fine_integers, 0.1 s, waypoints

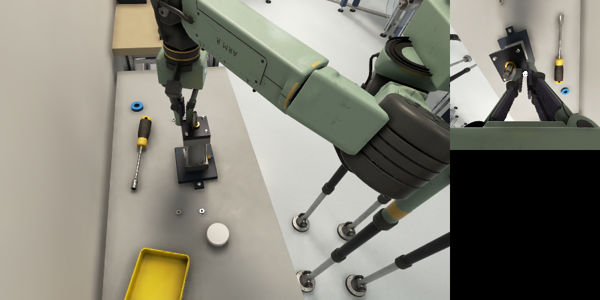R 677 91 165, 1 0 -100, 100 -1 1, 7. Base. Camera 575 513 584, 0 -63 -78, -99 -11 8
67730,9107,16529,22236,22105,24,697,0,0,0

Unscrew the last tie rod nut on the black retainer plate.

67756,9075,16520,18819,25080,8,657,-13,-12,-3
